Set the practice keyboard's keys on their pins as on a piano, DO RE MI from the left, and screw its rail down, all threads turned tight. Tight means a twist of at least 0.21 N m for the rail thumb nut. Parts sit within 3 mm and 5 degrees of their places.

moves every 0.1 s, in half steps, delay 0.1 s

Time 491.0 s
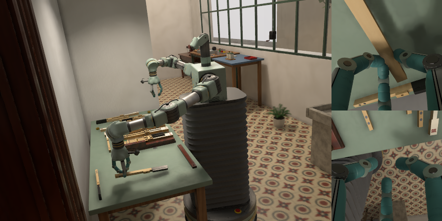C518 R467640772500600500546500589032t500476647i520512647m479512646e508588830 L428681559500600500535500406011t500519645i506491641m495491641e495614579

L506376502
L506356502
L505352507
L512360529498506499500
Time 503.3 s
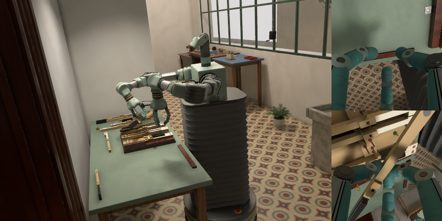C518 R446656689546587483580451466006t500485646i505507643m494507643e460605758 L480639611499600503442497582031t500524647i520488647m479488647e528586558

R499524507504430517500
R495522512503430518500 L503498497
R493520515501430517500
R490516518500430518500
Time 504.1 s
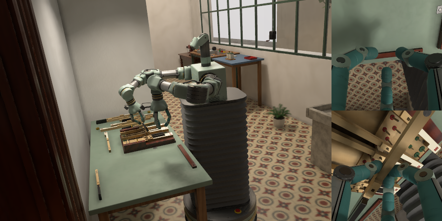C518 R443663693528595515588468535006t500485646i505507643m494507643e460596745 L480640607500600500441500581032t500524647i520488647m479488647e530586557

R486502525491430516500
R488500527490430515500
R488498527488430514500e500494537
R487498528487430512500
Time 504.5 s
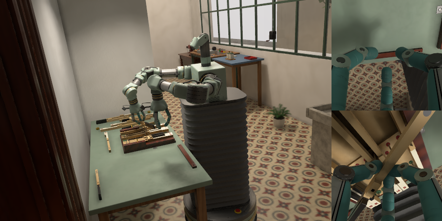C518 R440664697512598518570478569006t500485646i505507643m494507643e461593749 L480640607500600500441500581032t500524647i520488647m479488647e530586557

R487498528485430511500
R485498530485430508500
R487498528484430507500
R487500528484430507500
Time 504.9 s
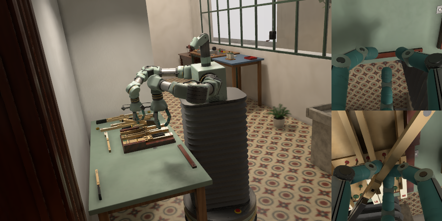C518 R437664701500599513538488592006t500485646i505507643m494507643e461592758 L480640607500600500441500581032t500524647i520488647m479488647e530586557

R487502528483430504500
R484506528482430503500
R484510528483432501500
R484528528484442500500
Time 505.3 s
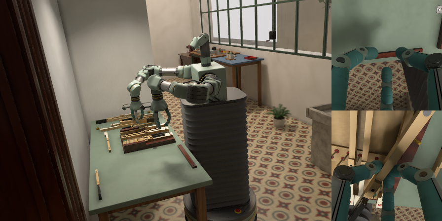C518 R434665705495600502500498600006t500485646i505507643m494507643e462592767 L480640607500600500441500581032t500524647i520488647m479488647e530587557

R486542525487454500500
R492548519493472499500
R497542510
R500526506
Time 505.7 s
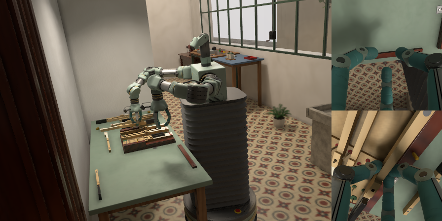C518 R432672708496600494475504597006t500485646i505507643m494507643e463597774 L480640607500600500441500581032t500524647i520488647m479488647e530587557

hold
hold
hold
hold
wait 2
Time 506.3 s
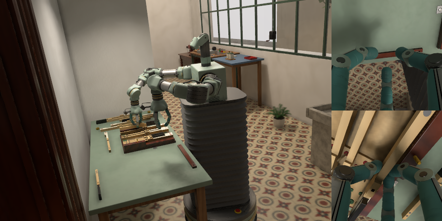C518 R431675709496600494474504597006t500485646i505507643m494507643e463599774 L480640607500600500441500581032t500524647i520488647m479488647e530587557

R502496504 L502496504
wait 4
R503498500
R503500500498500499500
R503502500
R503504500
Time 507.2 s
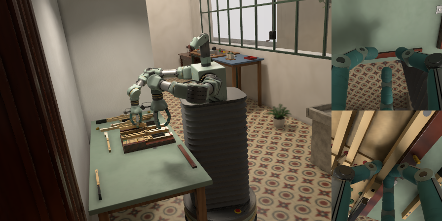C518 R431675709496600494474504597006t500485646i505507643m494507643e463599774 L480640607500600500441500581032t500524647i520488647m479488647e530586557

R503508503499500502500
R503510503
R503510503499500504500
R503510503
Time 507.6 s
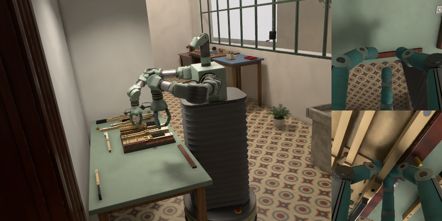C518 R432676709496600494474505597006t500485646i505507643m494507643e463601775 L480640607500600500441500581032t500524647i520488647m479488647e530586557

R503512503499500504500
R503514503
R502514501499500504500
R502512501
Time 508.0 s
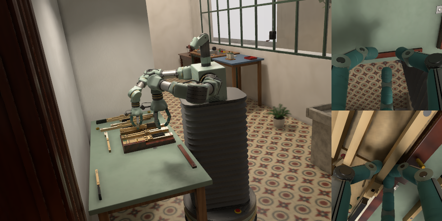C518 R432679709494600493474505596006t500485646i505507643m494507643e463602775 L480640607500600500441500581032t500524647i520488647m479488647e530586557

R502508501
hold
hold
hold
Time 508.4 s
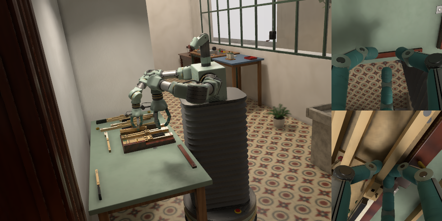C518 R432680709493599493474505596006t500485646i505507643m494507643e464603775 L480640607500600500441500581032t500524647i520488647m479488647e530586557

Rt500510495i492493494m508493494
Rt500501500i499500500m501500500
Rt500499500i501501500m499501500
Rt500498500i502501500m497502500
Rt500497499i503502500m496502500
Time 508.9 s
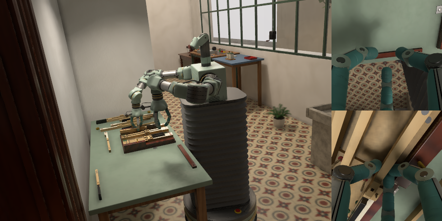C518 R431680709493599493474505596009t500482647i507508644m494507643e464603775 L480640607500600500441500581032t500524647i520488647m479488647e530586557

Rt500497499
Rm496502501
Rt500499500m497503501
Rt500501500m497503501
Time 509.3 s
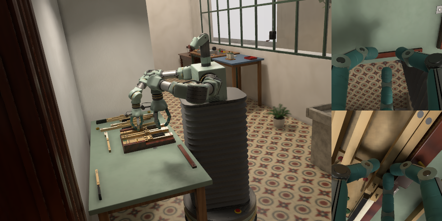C518 R432681709493599493474505596014t500479646i509509644m491508643e464603775 L480640607500600500441500581032t500524647i520488647m479488647e530586558

Rt500501500
Rm497503502
hold
Rm497503502
hold
R503496503t500497500i505502501m493506503
R503476503i508502502m489506504
R502452504500504500500i509502502m486507504
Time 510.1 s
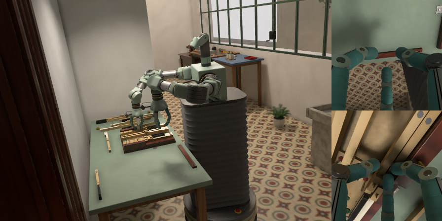C518 R432680709493599493474505596019t500478646i511510644m488510643e464603775 L480640607500600500441500581032t500524647i520488647m479488647e530586558

R502430510500524500500i507501502m487505504
R503420518500548500500t500499500m494501501
R505434528501574498500i503501501m501498500
R503452537500588497500m504497499
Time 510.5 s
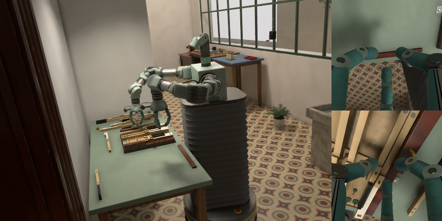C518 R432670710492599494489505599034t500477646i519511646m475515648e464598777 L480640607500600500441500581032t500524647i520488647m479488647e530586558

R502472544501596496500
R501484548501598496500
R503490549501598496500
R504494551500598497500
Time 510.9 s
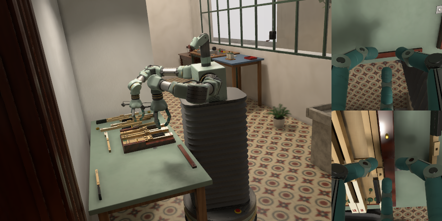C518 R432665717492600499541504591032t500476646i520512646m479513647e465595780 L480640607500600500441500581032t500524647i520488647m479488647e530586558

R504496551500598497500
R503498552500598497500
R503498549500598497500
R501500551498598499500
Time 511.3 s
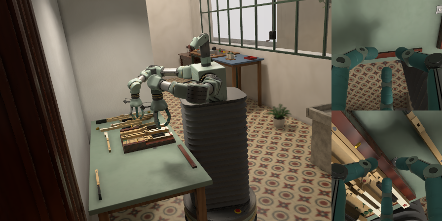C518 R432665725495600503583503556032t500476646i521512646m479513647e467596785 L480640607500600500441500581032t500524647i520488647m479488647e530586558

R503502549498598499500
R504502551497598497500
R504504551497598497500
R503506552496598499500
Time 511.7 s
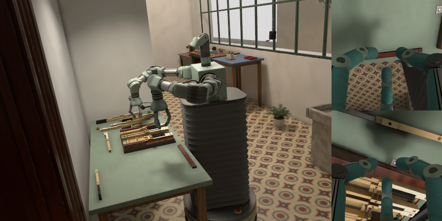C518 R432666733498600504600502504032t500476646i521512646m479512647e469599790 L480640607500600500441500581032t500524647i520488647m479488647e530586557

R503508549497598500500
R503510549497598500500
R502514547497598500500
R502520547497598500500
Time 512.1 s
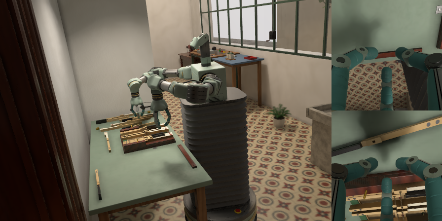C518 R432667741500600503587501451032t500476646i521512646m479512647e473603797 L480640607500600500441500581032t500524647i520488647m479488647e530586557

R503528542497596500500
R503532537496590502500
R504536527499570502500
R501536517499548502500
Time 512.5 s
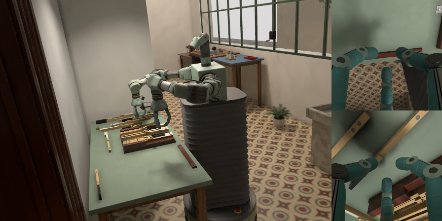C518 R432672748500600500550500413032t500476646i521512646m479512647e476609802 L480640607500600500441500581032t500524647i520488647m479488647e530586557

R502526507 L502498501
R502514504
hold
hold
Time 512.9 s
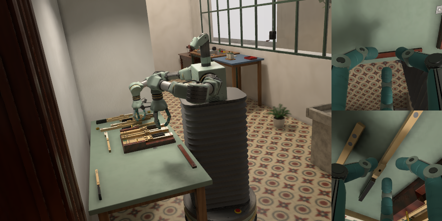C518 R432677749500600500536500407032t500476646i521512646m479512647e478613803 L480640607500600500441500581032t500524647i520488647m479488647e530586558

R502498501500500500500
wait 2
R504512495
R505530491
R506554490500502500500
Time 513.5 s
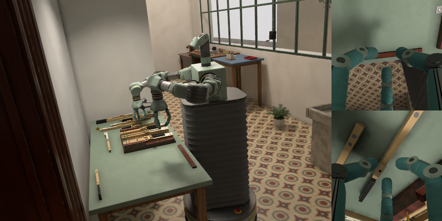C518 R432677749500600500536500407032t500476646i521512646m479512647e478613803 L480640607500600500441500581032t500524647i520488647m479488647e530586558

R506568492
R505564494
R504550498
R503528500
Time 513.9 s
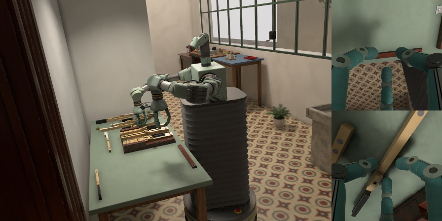C518 R433688747501600500535500406032t500476646i521512646m479512647e478619801 L480640607500600500441500581032t500524647i520488647m479488647e530586558

hold
hold
Rt500503501i497498500m504497500
Rt500511501i490494500m510494500
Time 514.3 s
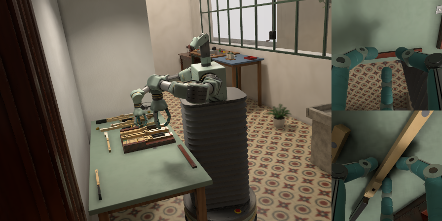C518 R433691747500600500535500406032t500476646i521512646m479512647e478622801 L480640607500600500441500581032t500524647i520488647m479488647e530586558

Rt500507500i495497500m506497500
Rt500508496i489494495m511494495
Rt500516491i479488487m521487487
Rt500522487i474484481m526483481
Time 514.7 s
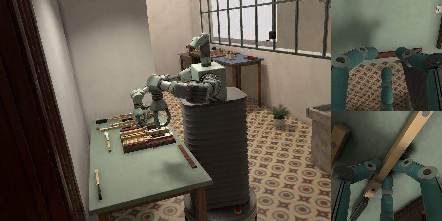C518 R433691747500600500535500406014t500483646i512508645m488508645e478622801 L480640607500600500441500581032t500524647i520488647m479488647e530586558

R502494501t500526484i474483478m526483477
R502478501t500527483i478483480m523483479
R502458501t500526484i477483480m524483479
R503442500i478483480m523483479
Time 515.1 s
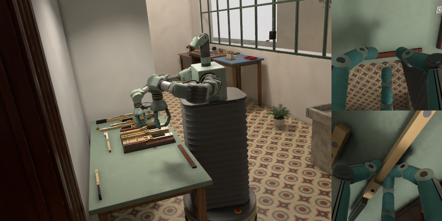C518 R433688747500600500535500406006t500485645i505507642m494507643e478620801 L480640607500600500441500581032t500524647i520488647m479488647e530586558

R503440500
R503454500
Rt500525485
Rm523483480
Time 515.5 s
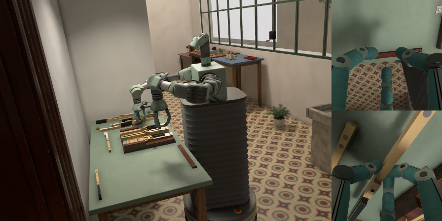C518 R433681747500600500535500406006t500485645i505507642m494507643e477616802 L480640607500600500441500581032t500524647i520488647m479488647e530586558

hold
Ri478483481
hold
Ri479484481m522484480
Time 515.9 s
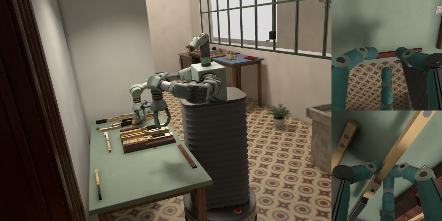C518 R433681747500600500535500406006t500485645i505507642m494507643e477616802 L480640607500600500441500581032t500524647i520488647m479488647e530586558

hold
Rt500524486m522484481
R501498498i480484482
hold
Rm521484481
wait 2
R502476501500492500500
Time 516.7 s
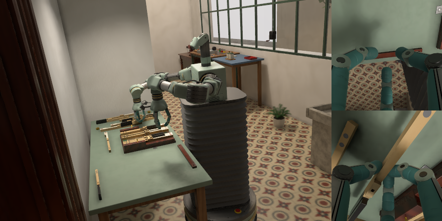C518 R433681747500600500535500406006t500485645i505507643m494507643e477616802 L480640607500600500441500581032t500524647i520488647m479488647e530586558

R502454501500482500500
R501438498500460500500
R504438495500440500500
R503444487502424501500
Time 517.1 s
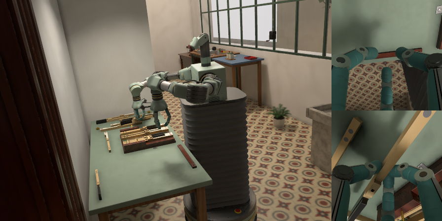C518 R433676747500600500543500410006t500485645i505507643m494507643e477612802 L480640607500600500441500581032t500524647i520488647m479488647e530586558

R503452481502418501500
R502460470502416501500
R501468464501416498500
R504476459501416498500
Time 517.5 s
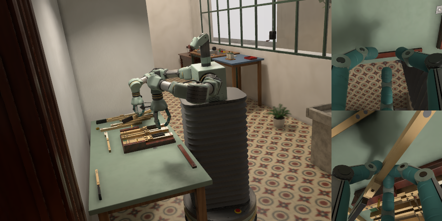C518 R433667743500600501581501441006t500485645i505507643m494507643e474604799 L480640607500600500441500581032t500524647i520488647m479488647e530586558

R503482456502416501500
R503488456502416501500
R503492453502416501500
R502496454500416500500
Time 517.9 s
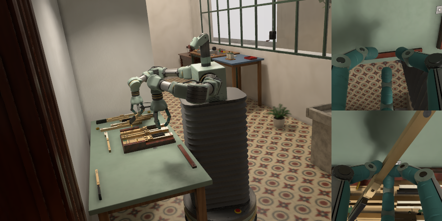C518 R433665737499600502598501479006t500485645i505507643m494507643e472601795 L480640607500600500441500581032t500524647i520488647m479488647e530586558

R502496452499414502500
R502498454499414502500
R503498453500414503500
R502496454500416503500
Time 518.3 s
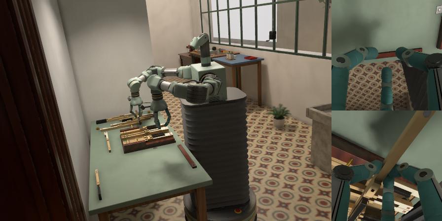C518 R433665729498600501596502527006t500485645i505507643m494507643e469598790 L480640607500600500441500581032t500524647i520488647m479488647e530586558

R503496453500416503500
R503496453499416502500
R503498453499416502500
R502498454499416502500
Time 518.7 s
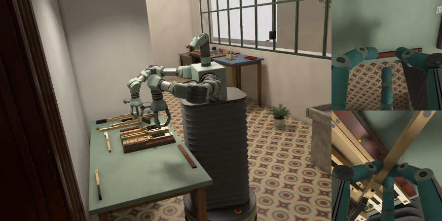C518 R433664721497600500573503568006t500485645i505507643m494507643e467596784 L480640607500600500441500581032t500524647i520488647m479488647e530586558

R502498454500416503500
R502498454500416503500
R502500454499416502500
R502502454499414502500
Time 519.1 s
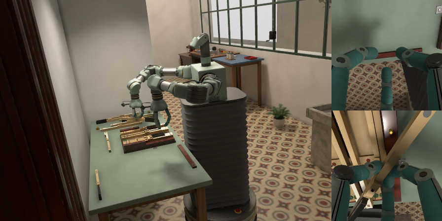C518 R433665713496600498534503594006t500485645i505507643m494507643e465594778 L480640607500600500441500581032t500524647i520488647m479488647e530586558

R502508454499418502500
R503528456499430502500
R502546460499448502500
R502554473500468500500
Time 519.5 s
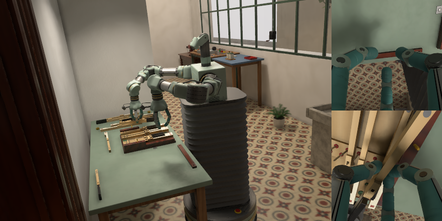C518 R433666705497600496489503599006t500485645i505507643m494507643e463594771 L480640607500600500441500581032t500524647i520488647m479488647e530586558

R503546487
R501526498
R503512503
hold
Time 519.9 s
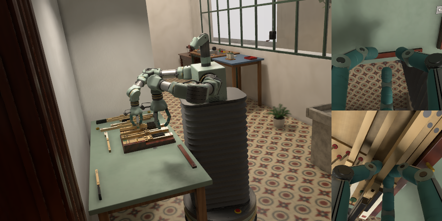C518 R433674702498600496475503597006t500485645i505507643m494507643e462599767 L480640607500600500441500581032t500524647i520488647m479488647e530586558

hold
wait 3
R503500503
R503504503
R503506503499498502500
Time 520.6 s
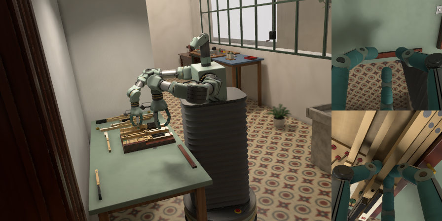C518 R433675702497600496475503597006t500485645i505507643m494507643e462599767 L480640607500600500441500581032t500524647i520488647m479488647e530586558

R503508503
R502510501497500503500
R503512503
R503512503499500504500
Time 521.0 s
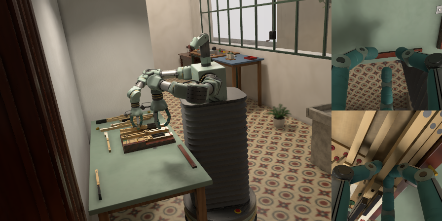C518 R433677702496600495474504597006t500485645i505507643m494507643e462601768 L480640607500600500441500581032t500524647i520488647m479488647e530586558

R503512503
R502514501499500504500
R500514503
hold
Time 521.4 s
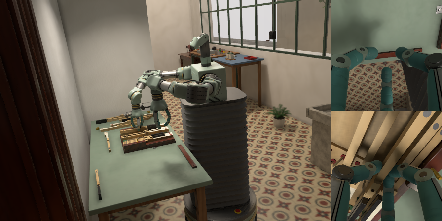C518 R433679702495600495474504597006t500485645i505507643m494507643e462602768 L480640607500600500441500581032t500524647i520488647m479488647e530586558

hold
hold
hold
Rt500512494i489492492m511491492
Rt500501500i499500500m501500500
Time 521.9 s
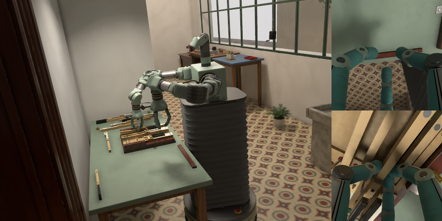C518 R433681702494600495474504597006t500485645i505507643m494507643e462603768 L480640607500600500441500581032t500524647i520488647m479488647e530586558

Rt500499500i501501500m499501500
R502498501t500498500i502501500m498501500
Rt500497499i503501499m497501499
hold
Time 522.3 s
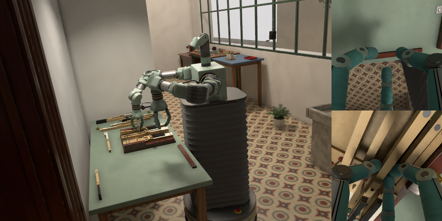C518 R433681702494600495474504597011t500482646i507508643m493508644e462603768 L480640607500600500441500581032t500524647i520488647m479488647e530586558

Ri503501500m497501500
R503498503t500501500i503501501m497502501
Re500510497
Rm497502501
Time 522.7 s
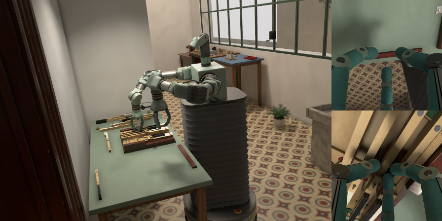C518 R433681702494600495474504597015t500480645i510509643m490509643e462603768 L480640607500600500441500581032t500524647i520488647m479488647e530586558

hold
Rm497502501
hold
hold
R503476503t500496500i505502501m491505503
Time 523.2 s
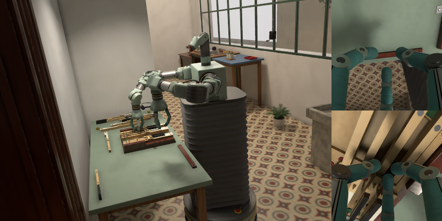C518 R433681702494600495474504597015t500481645i511510643m490509643e462604768 L480640607500600500441500581032t500524647i520488647m479488647e530586557

R502452504499502502500t500496501i508502502m487505504
R496424515500518500500t500496501i508502503m485506505
R488410529500538500500i506501502m493502502
R479424543501564498500m500499500
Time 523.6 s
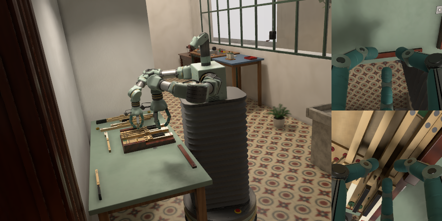C518 R433673703494600495479504598031t500477646i518511646m477514647e462600769 L480640607500600500441500581032t500524647i520488647m479488647e530586557

R476448553501580498500t500499500
R471474559501590498500
R468486562500594497500
R468494562500596497500
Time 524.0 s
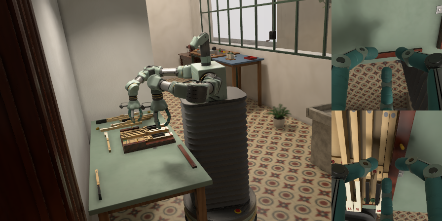C518 R428665711493600498522503597032t500476646i520512646m478513647e463595774 L480640607500600500441500581032t500524647i520488647m479488647e530586557

R470498564500596497500
R470500564501596498500
R470500564500596500500
R468500562498596499500
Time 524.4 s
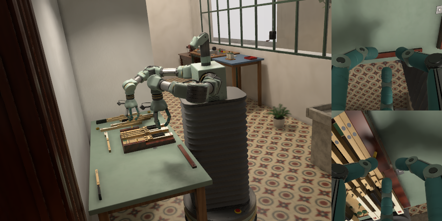C518 R423665721495600502570502572032t500476646i520512646m479512647e464596778 L480640607500600500441500581032t500524647i520488647m479488647e530586557

R468500562498596499500
R470500564498596499500
R470498564498594499500
R470498564498594499500
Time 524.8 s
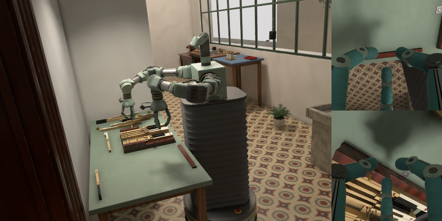C518 R417665732497600503598502519032t500476646i520512646m479512647e466598782 L480640607500600500441500581032t500524647i520488647m479488647e530586557

R470500564498594499500
R470502564498596499500
R468502562497596500500
R468504562497596500500
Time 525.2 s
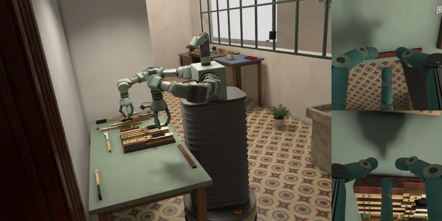C518 R412666741500600503596501472032t500476646i520512646m479512647e466600784 L480640607500600500441500581032t500524647i520488647m479488647e530586557

R470506564497596500500
R471510562497596500500
R471516562499594502500
R472528558499592502500
